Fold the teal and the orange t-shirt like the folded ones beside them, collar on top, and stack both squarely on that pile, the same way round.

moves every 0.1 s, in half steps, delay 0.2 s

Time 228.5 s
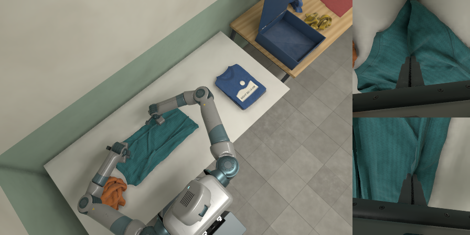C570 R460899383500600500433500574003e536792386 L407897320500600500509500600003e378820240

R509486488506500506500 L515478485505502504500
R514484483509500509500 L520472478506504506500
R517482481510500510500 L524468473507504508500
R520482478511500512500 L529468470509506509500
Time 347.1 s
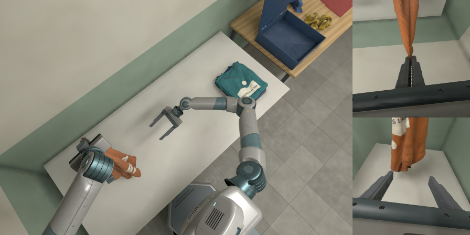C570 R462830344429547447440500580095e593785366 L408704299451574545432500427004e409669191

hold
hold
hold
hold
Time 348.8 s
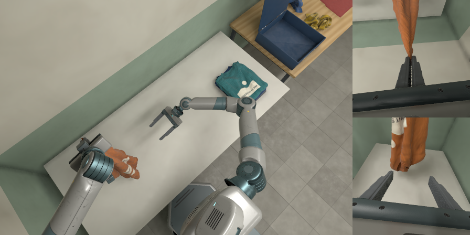C570 R462830344429547447440500580095e593785366 L408704299451574545432500427004e409669191

R494502494500494500500 L511496491496508505500
R493502495500492500500 L513496491496510505500
R492504493500490500500 L515496490494512506500
R491504491502488499500 L517494489494512506500
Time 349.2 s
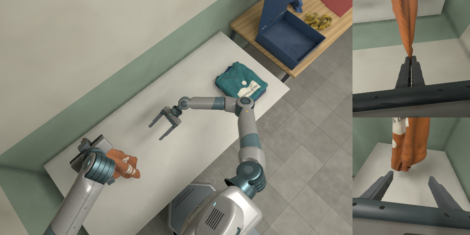C570 R461830344431547445437499578095e591785366 L409703299451574546430497429004e409669191

R488504491502488499500 L518494488492514507500
R488506491502486499500 L520494487493516508500
R486508492501486497500 L522494486491518509500
R485508490502484499500 L524492485491518509500
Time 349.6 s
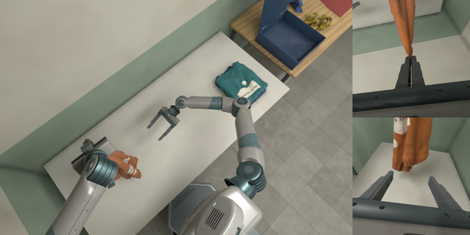C570 R459831343435548441432499574095e586786366 L412703297452574547425492434004e409668190

R483506489502482499500 L525492484490518510500e507494496
R483508489502482499500 L525494484490520510500e507494496
R483508489502482499500 L527494483490520510500
R484508488502482499500 L527492483490520510500
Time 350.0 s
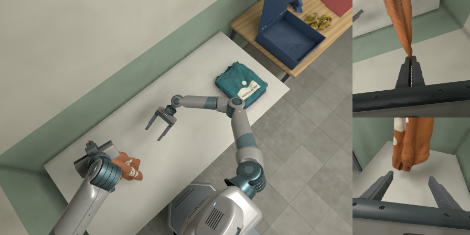C570 R457833342441548436427500568095e579787366 L415702296452574548420486442004e410668189

R484508488502482499500 L527492483490520510500
R485508490502482499500 L526492485490520510500
R485508490501482497500 L526492485490520510500
R485506490501484497500 L525494486491518509500
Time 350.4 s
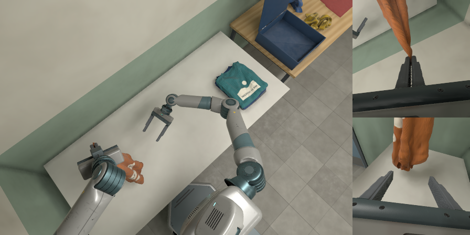C570 R454834340448549430420500560095e571788366 L419701294453574549415478452004e411667187

R487506489502486499500 L523494487491516509500
R488504491502488499500 L518494488492514507500
R492504493500488500500 L519494489492512507500
R492502493500490500500 L518494490494512506500
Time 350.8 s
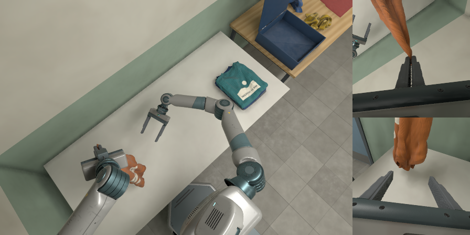C570 R451836339456550426414500551095e563789365 L423700292454574549412470463004e411667187

R494504494500492500500 L514496492496510505500
R494502494502494499500 L511496491496508505500
R497502495502494499500 L510496492497506504500
R498500496 L508496493
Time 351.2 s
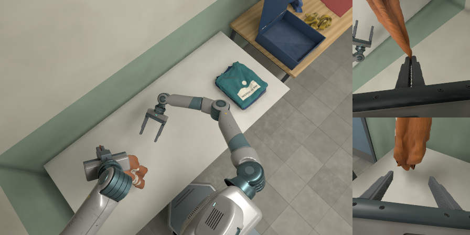C570 R450837338460550423412500547095e557789364 L425700291455574550411467469004e411666186

R499500498 L506496494498504501500
R499498498500498500500 L505496497498502501500
R501498497
hold
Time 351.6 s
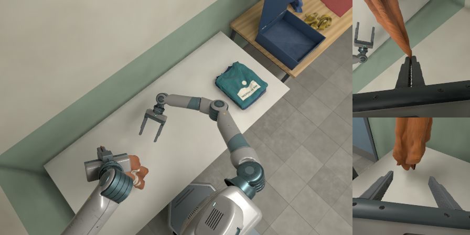C570 R449837338462551423410500544095e555789364 L426700290456574550410465472004e412666186

hold
L503498496
hold
hold
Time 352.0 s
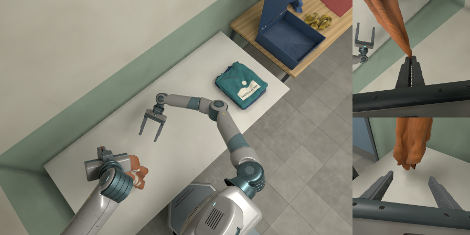C570 R449837338462550422410501544095e554789364 L426700290456575550410465473004e412666186

hold
hold
L504498498
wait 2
L504498498
R501498497
R500500496
R495502491
R488506486501498502500
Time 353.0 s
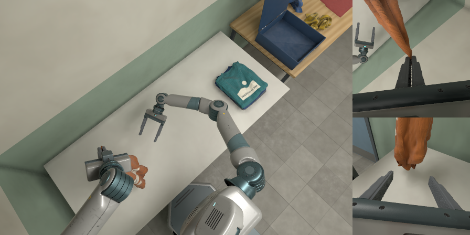C570 R449837338462550422410501544095e554789364 L426700290456574550410465473004e412666186

R479510479499496503497e467504491
R470516471499494503500
R465520465499494503500
R460520460499494503500
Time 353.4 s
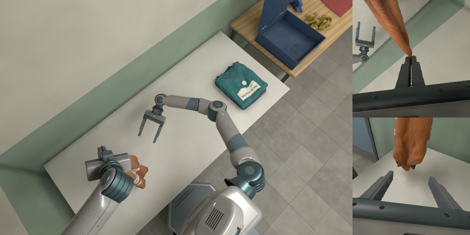C570 R447838336463550422410500543092e552789363 L426700290456574550410465473004e412666186

R459522459499494503500
R458520457497494504500
R457520455498492505497
R458518457
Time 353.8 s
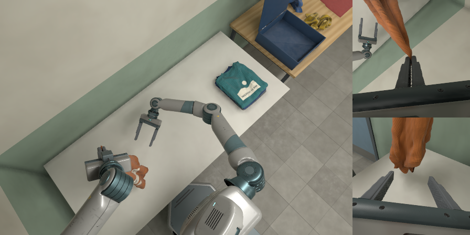C570 R441842331465549420408499540092e545792359 L426700290456575550410465473004e412666186

R458518457499494503500e437506469
R459516454
R463514450501496502497
R468514442
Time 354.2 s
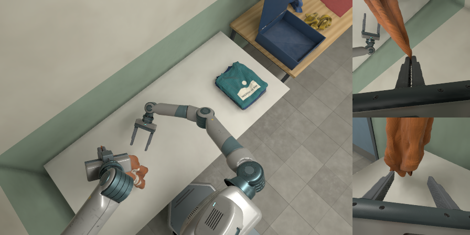C570 R433845324467547418407497536089e536794354 L426700290456574550410465473004e412666186

R476514436
R483510436
R488506445
R494504460
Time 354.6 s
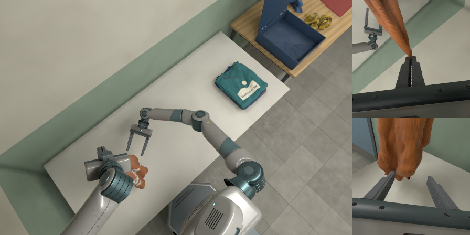C570 R428848315468547418406497534086e530796350 L426700290456575550410465473004e412666186

R496502472
hold
hold
R503498496
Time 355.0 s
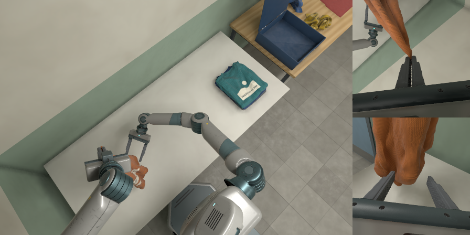C570 R426849307468547418406497534086e529798349 L426700290456574550410465473004e412666186

hold
hold
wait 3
R504498500
hold
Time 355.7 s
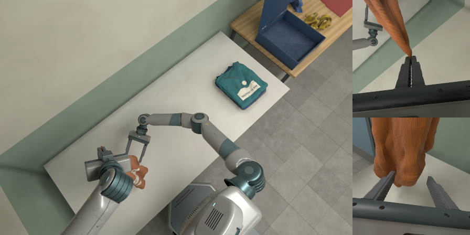C570 R425849307468547418406497534086e529798348 L426700290456574550410465473004e412666186

hold
R504496500
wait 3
R504500498500500500484
R508502498500500500471
R510502497
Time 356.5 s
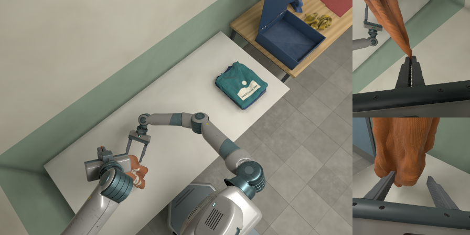C570 R426849307468547418406497534086e530798349 L426700290456574550410465473004e412666186

R510500497500500500485e501496502
R510498497
R510498497
R510498497
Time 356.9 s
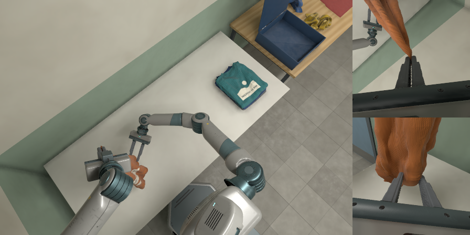C570 R427850306468547418406497535042e530799349 L426700290456574550410465473004e412666186

hold
hold
R502498499500500500490
R502498499500500500490
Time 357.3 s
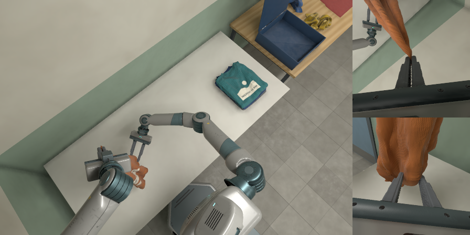C570 R428850306468547418406497534042e532798350 L426700290456574550410465473004e412666186

R502498499500500500490
R504498498500500500495
hold
hold
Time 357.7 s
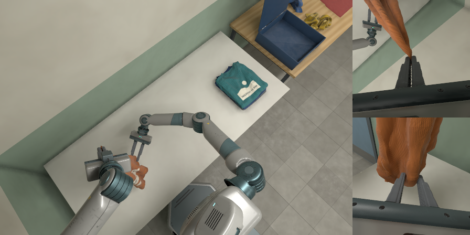C570 R428850306468547418406497534031e531798350 L426700290456574550410465473004e412666186

R502498499501500502490
R502496499501500502490
R502496499500500500496
hold
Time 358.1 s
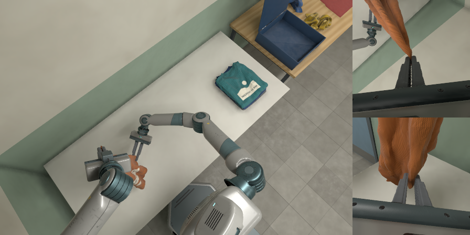C570 R428850306468547418406497534017e532798350 L426700290456574550410465473004e412666186

R502498499500500500494
R504498498500500500494
hold
hold
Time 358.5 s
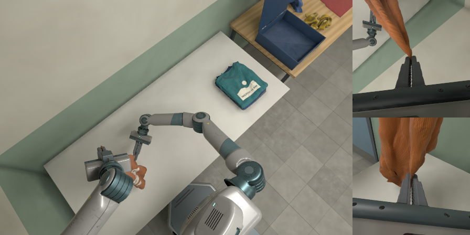C570 R428850306468547418406497534005e531798350 L426700290456574550410465473004e412666186

hold
hold
hold
hold
hold
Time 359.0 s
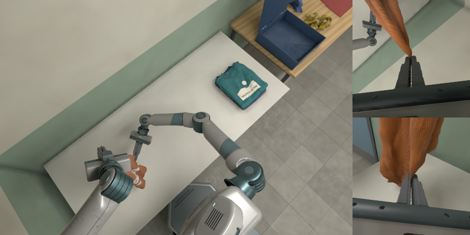C570 R428850306468547418406497534005e532798350 L426700290456574550410465473004e412666186

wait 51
R503498501
R505496502 L502496499
R507494505501502502500
R512492509503502501500 L501496497502498499500
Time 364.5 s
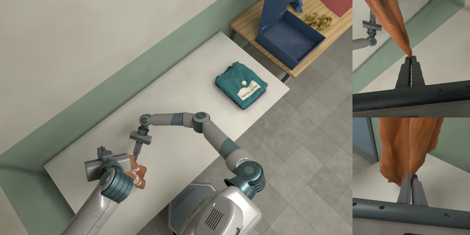C570 R428850306468547418406497534005e532798350 L426700290456574550410465473004e412666186

R516492512504502500500 L499496498
R519490514504502500500 L499496498502498499500e501500497
R524488519507504501500 L496494497502496499500
R529484523507504501500 L495494496504496498500
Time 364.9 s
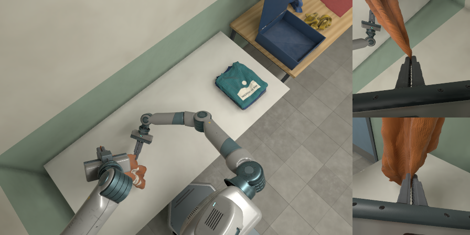C570 R429849308467549419406496535005e534798351 L425699290456574550411466472004e412666186

R533482527509504500500 L495492496504494498500
R535480531509506500500e540476531 L494492497503494496500
R537476534511506499500 L491492496504494495500
R541474537511506499500 L490492494504492495500
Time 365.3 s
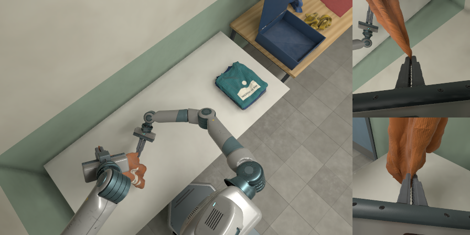C570 R433847312466552422407495537005e539796355 L424699290455574550411467469004e412666185

R544470542513506499500 L488492495504492495500
R549468544513508499500 L487492493504492495500
R551464547515508498500 L485492494506490494500
R553460551515510498500 L485492494506490494500
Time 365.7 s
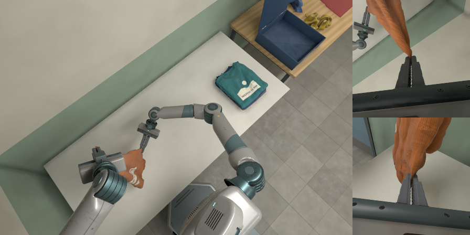C570 R440843318463557427409493540005e548791360 L422698289455574550411471464004e411667184

R556456551518510499500e565448535 L484490495508490493500
R560452554518510499500 L483490494508488493500
R561446557520510498500 L480490493507488492500
R564442558520512498500 L479490491507486492500
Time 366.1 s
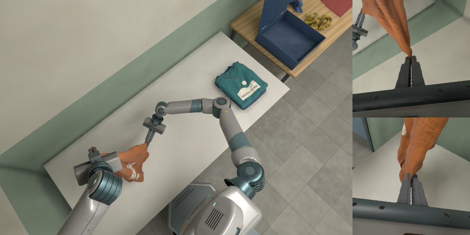C570 R448837327459564435411489545005e559785366 L419697289455574550413475458004e410668183

R562436559521512497500 L479490491509486491500
R562434559521512497500 L479492491509486491500
R560430558521512497500e564434517 L477494492509486491500
R559428557522512499500e567434513 L477496492509486491500
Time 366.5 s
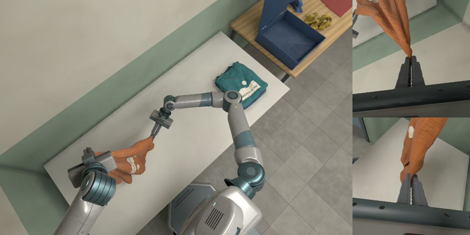C570 R458827337456571446414484549005e571775371 L415696288455574550415481451004e409669181

R558428555522512499500e560436510 L477496492509486491500
R557426553521512497500 L477496492510486492500
R554422552521512497500 L477496492508486493500
R553420551521512497500 L477498492507486492500
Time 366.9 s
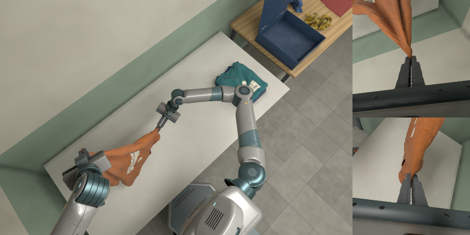C570 R467816347453578458418478553005e583764374 L411695287455574550418488444004e408670180

R549418548521512497500 L476498490509486491500
R549416548521512497500 L475498491509486491500e493508492
R546414546522512499500 L475498491509486491500e495508491
R545412544522512499500 L476500490509486491500e493508492
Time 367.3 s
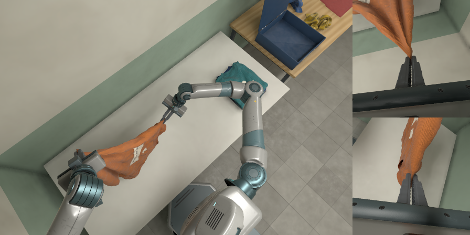C570 R474805354452582470421474555005e592755374 L408695287455574550422494438004e407672178

R544412542522512499500 L479502491509488491500e492510493
R540408540521512497500 L477502492509488491500
R539408538521512497500 L477504492507486492500
R536406537523512496500 L477506492509486491500
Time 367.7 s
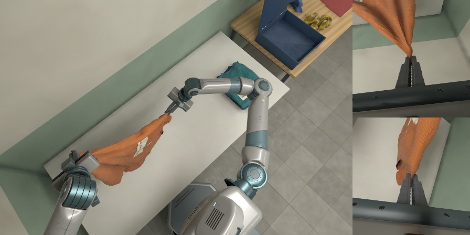C570 R482790363450586486425466557005e599747373 L403696285455574550427502432004e406673176

R535404535524514498500e513452495 L477508492509486491500
R533402534524514498500e509450495 L477508492510486492500
R530402529522514499500e506446494 L476508490508486493500
R527400528521512497500e498450496 L478508489507488492500
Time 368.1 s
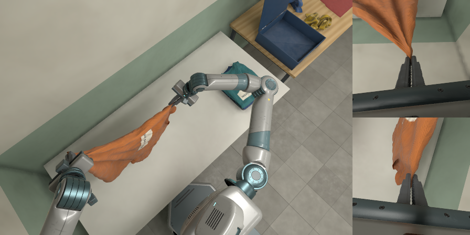C570 R488775369451587500429460558005e603740373 L400697285455574550433509426004e405675175

R525398525521512497500 L477508492507488492500
R522398524522512499500 L477510492509488491500
R520398523524514498500 L477510492509486491500
R519396522524514498500 L479512491509486491500
